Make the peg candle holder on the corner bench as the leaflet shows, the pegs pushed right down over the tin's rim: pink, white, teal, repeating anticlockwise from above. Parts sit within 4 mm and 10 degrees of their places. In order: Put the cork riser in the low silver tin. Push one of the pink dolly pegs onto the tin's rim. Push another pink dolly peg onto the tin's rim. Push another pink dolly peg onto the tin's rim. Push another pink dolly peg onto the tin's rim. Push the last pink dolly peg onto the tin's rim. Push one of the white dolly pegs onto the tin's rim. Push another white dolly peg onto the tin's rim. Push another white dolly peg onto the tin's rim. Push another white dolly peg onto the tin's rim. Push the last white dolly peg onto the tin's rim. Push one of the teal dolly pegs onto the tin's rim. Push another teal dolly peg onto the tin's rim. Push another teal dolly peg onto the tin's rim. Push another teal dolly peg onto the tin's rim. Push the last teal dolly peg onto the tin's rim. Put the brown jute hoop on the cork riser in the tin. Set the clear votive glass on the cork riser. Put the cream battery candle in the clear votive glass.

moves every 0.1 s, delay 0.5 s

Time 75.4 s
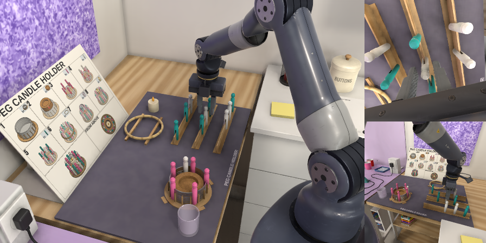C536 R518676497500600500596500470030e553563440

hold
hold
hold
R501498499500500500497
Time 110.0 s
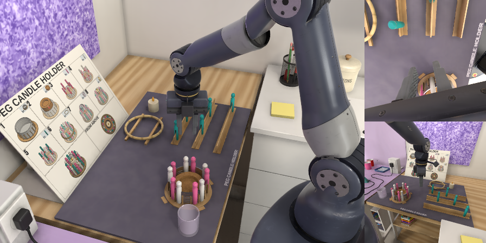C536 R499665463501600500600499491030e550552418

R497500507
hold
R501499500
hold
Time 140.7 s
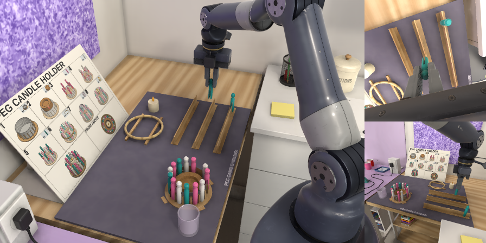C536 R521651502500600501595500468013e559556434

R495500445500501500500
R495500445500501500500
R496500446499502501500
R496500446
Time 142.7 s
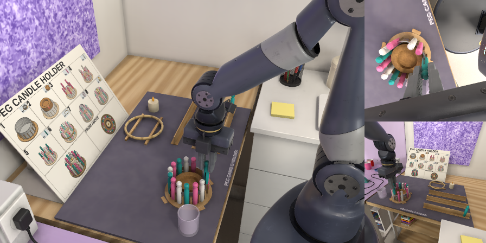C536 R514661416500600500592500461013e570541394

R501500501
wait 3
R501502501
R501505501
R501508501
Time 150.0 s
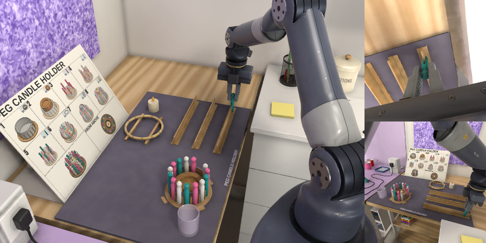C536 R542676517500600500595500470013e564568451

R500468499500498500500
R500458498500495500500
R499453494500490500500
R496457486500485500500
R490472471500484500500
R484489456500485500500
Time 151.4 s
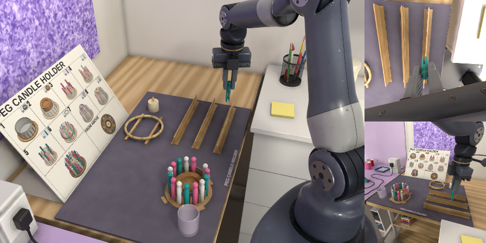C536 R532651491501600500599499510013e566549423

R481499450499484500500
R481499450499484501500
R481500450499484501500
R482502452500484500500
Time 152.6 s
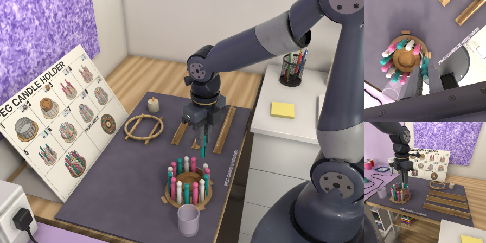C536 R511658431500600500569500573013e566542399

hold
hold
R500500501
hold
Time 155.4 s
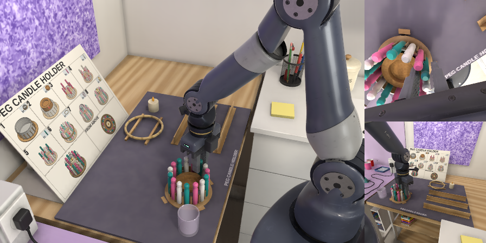C536 R511675432500600500565499576024e554547406

R484486530500516500540
R478496540500517500540
R476500543500518500540
R476500544500518501540
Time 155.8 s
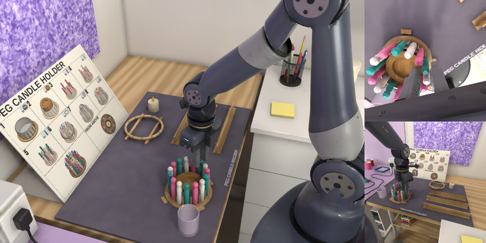C536 R510667433500600500569499572024e559545403

R476499544501518501540
R476499544501518500540
R476499543500517500539
R476499544500517501500
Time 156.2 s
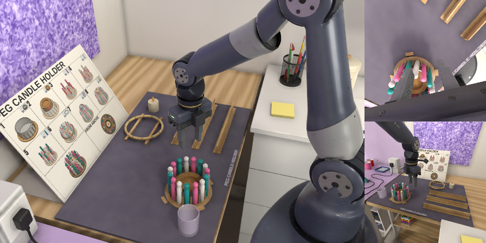C536 R501663448501600500585499553054e553548411

R476499545501516501500
R475499546501516500500
R475499546501516500500
R475501546500516501500
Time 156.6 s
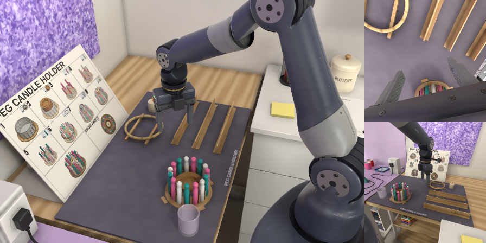C536 R490663467501600500596499528090e544557422

R476504545500516501500
R480514536501516501500
R487528523501516501500
R494532512501514501500
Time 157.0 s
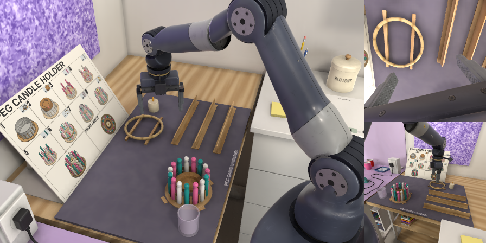C536 R478663487501600500600499504110e536569434

R498526504501510500500
R500514500501505500500
R501505499
R501500500
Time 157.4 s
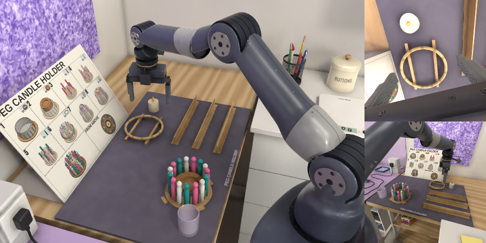C536 R469672502500600500597500477110e528587445

hold
hold
R502507499500501501500
R502515500499501501500
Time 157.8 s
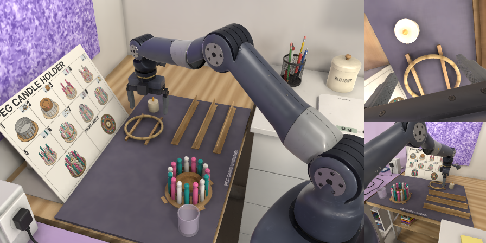C536 R469678503500600501595500470110e527591446

R502519500
R501518499
R500512497
R499505495
R499501496
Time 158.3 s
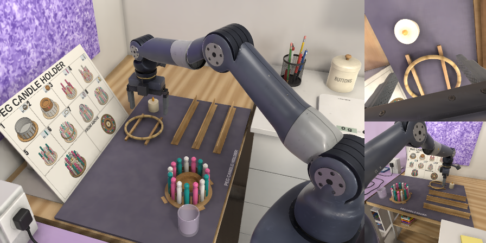C536 R469680503500600500595501469110e527592447

R500499497
hold
R501499499500500500490
hold
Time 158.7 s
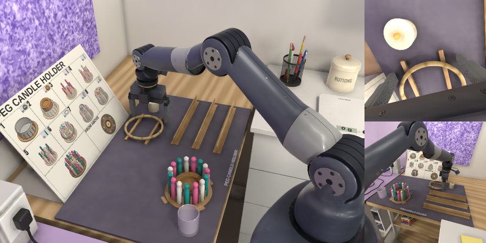C536 R469687502500600500595500469110e526594447

hold
hold
hold
hold
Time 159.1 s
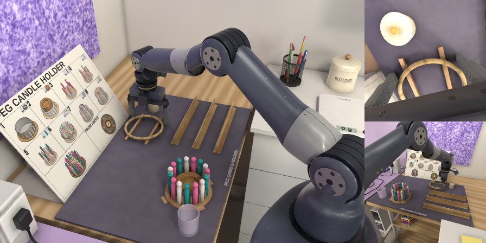C536 R469687501500600500595500469109e526594447

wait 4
R502492499
R502482499
R501467500
R502458498
R506454490
R511458480
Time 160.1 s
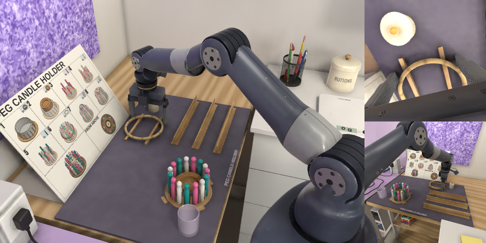C536 R469687501500600500595500469108e526593447

R518474467
R523490456
R525498451
R525499452
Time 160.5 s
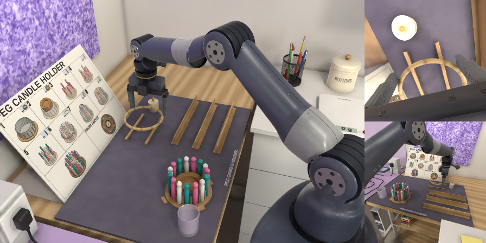C536 R469672501499600500595501469108e529584443

R526500452
R526500452
R526499451
R525499452
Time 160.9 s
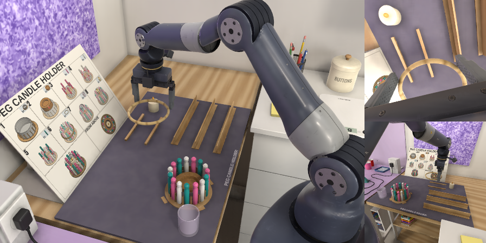C536 R477663485499600500595501469108e537567432

R526500452
R526500453
R524500454
R522500457
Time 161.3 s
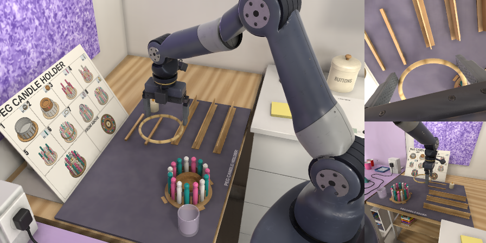C536 R490663462499600500595501469108e546555419

R517503470500499500500
R510506483
R504505493
hold
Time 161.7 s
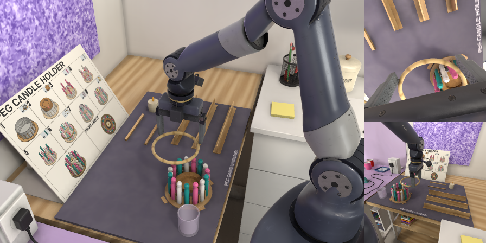C536 R500663444499600500595501469108e555547407

hold
hold
hold
hold
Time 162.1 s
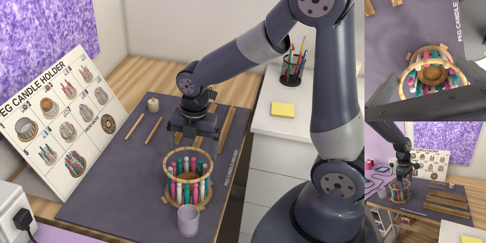C536 R506665433499600501595501470108e558545403

R500500501
hold
hold
R501500500
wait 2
R501502500
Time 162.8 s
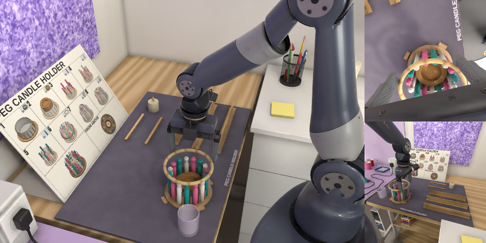C536 R505665433500600500595501470108e558545403

R502504500
R502506500
R501508500
R501509500
R501510500
R501514500
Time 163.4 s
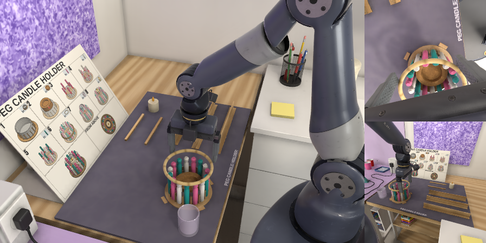C536 R506666433500600500595501470108e557545404

R500519500
R500523500
R501524500
R501524500
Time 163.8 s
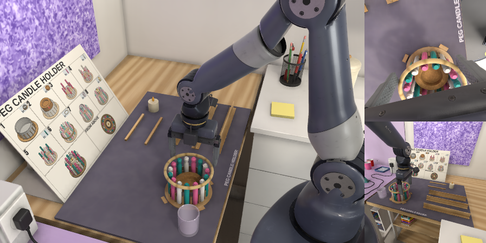C536 R506671433500600500595501470108e555547405

R501522501
R500515501
R501508500500500500514
R501503500
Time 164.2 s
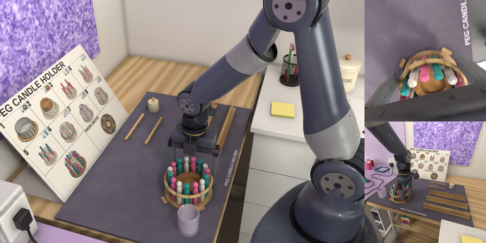C536 R506680433500600500595500470108e548550409

hold
hold
hold
hold
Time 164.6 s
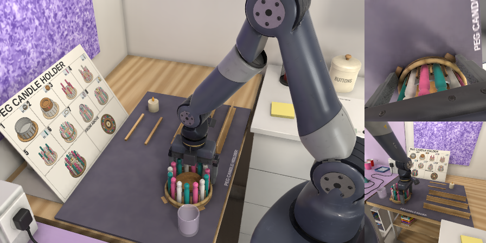C536 R506687433500600500595500470110e543554412

R501496502
R502490503
R502478503
R501466501
R501459500
R501459496500498500500
R499467483500493500500
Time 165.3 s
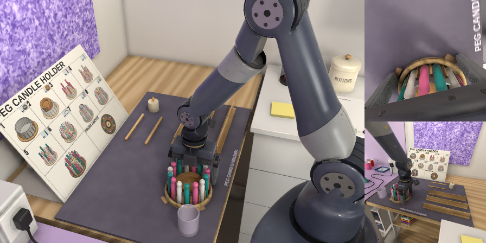C536 R506686434500600500595500470110e544553412

R498478467500487500465
R497490455499485500500
R496497450499485499500
R495500448500485500500
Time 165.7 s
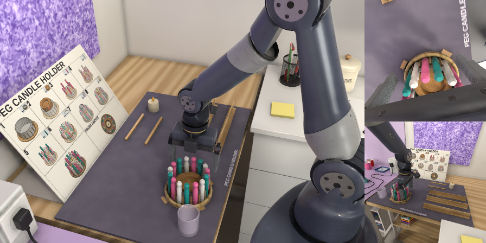C536 R506669434499600500596501471110e556546405

R496501448499486500500
R497504451499486500500
R497509457499486500500
R498513471499489500500
